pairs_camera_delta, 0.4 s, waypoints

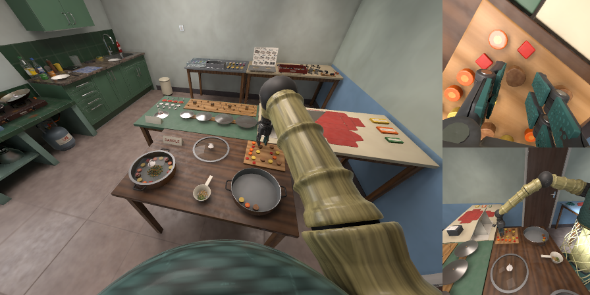R 301 -42 1096, 0 73 69, 100 -7 6, 39. Camera 802, 0 -72 -69

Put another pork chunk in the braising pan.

position x=+0 y=+26 z=+23
